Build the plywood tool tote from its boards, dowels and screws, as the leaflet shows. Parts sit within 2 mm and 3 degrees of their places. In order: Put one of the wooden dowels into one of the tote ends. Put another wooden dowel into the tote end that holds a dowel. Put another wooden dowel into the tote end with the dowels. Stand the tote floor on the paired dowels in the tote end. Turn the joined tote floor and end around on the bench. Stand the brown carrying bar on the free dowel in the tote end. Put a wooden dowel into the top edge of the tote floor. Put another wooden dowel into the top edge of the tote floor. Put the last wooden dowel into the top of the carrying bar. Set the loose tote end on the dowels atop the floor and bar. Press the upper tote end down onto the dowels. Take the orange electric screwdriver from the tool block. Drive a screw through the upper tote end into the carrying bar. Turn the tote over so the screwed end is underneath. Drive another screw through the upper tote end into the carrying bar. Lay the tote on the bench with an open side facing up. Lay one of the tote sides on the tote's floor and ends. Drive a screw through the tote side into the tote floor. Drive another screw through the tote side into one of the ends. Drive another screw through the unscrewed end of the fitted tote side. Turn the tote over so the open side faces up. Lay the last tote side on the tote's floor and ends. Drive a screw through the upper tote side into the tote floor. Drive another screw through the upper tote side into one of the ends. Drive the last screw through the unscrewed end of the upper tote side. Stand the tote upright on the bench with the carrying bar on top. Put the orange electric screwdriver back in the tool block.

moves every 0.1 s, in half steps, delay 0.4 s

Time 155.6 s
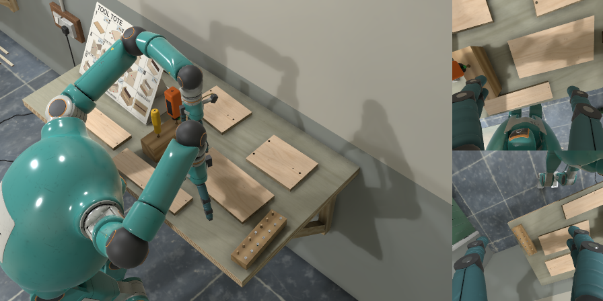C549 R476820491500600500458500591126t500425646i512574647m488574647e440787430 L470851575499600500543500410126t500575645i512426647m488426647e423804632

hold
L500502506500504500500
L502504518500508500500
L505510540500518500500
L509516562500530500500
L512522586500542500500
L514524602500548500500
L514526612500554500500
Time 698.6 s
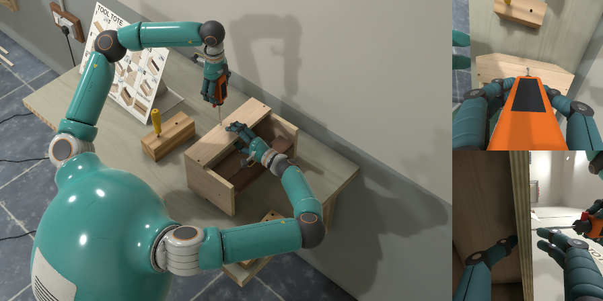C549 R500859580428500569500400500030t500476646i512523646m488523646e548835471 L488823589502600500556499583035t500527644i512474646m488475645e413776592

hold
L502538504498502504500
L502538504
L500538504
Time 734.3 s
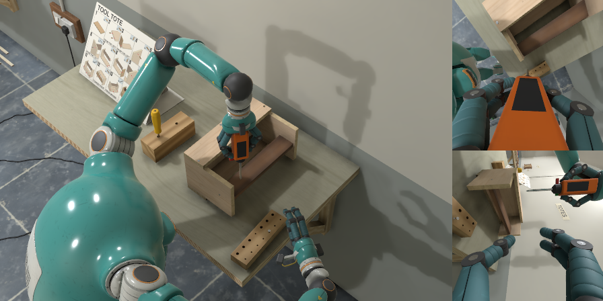C549 R539848488473500596500400500040t500471646i512528647m488528646e510824378 L508819521500600498596501529035t500526644i512474646m488474646e462772577

L531580475498482498500
L518564486498490500500
L508548494500496500500
L502530498
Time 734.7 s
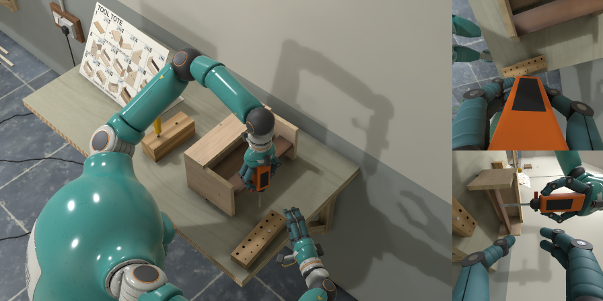C549 R539849488473500596500400500040t500471646i512528647m488528646e510824378 L521839511500600499585501552035t500526644i512474646m488474646e473779568

L500516500
L498506500
hold
hold
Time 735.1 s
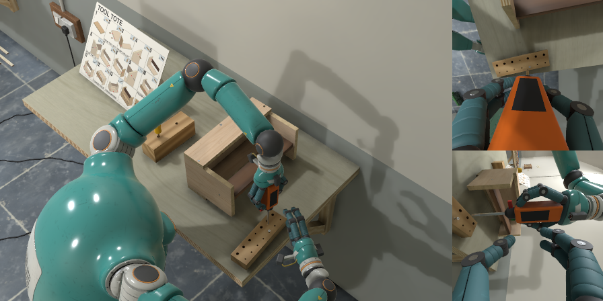C549 R539849488473500596500400500040t500471646i512528647m488528646e510824378 L524852508500600499582500557035t500526644i512474646m488474646e477783566

hold
L500498500
hold
hold
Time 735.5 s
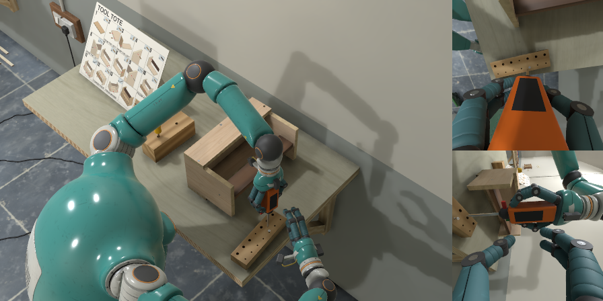C549 R539849488473500596500400500040t500471646i512528647m488528646e510824378 L524854508501600499582500557035t500526644i512474646m488474646e477784566

L502504502
L504512504
L504518504
L504520504
L504516504
L502510502
L500506500
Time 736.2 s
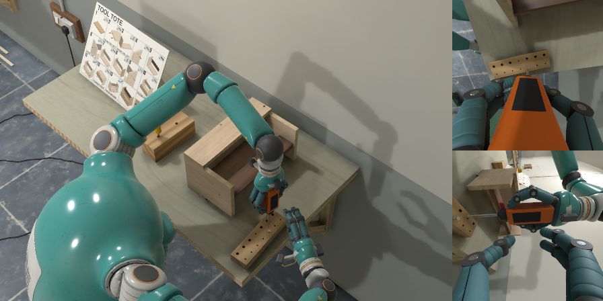C549 R539849488473500596500400500040t500471646i512528647m488528646e510824378 L525856508501600499582500557035t500526644i512474646m488474646e478785567

L500506500
L500506500
L500504500
L500504500
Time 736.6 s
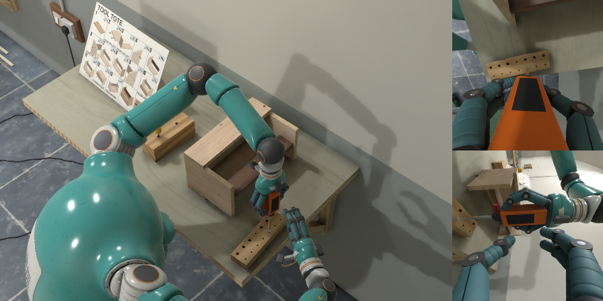C549 R539849488473500596500400500040t500471646i512528647m488528646e510824378 L525859509501600499582500557035t500526644i512474646m488474646e478786567

L500506500
hold
hold
hold
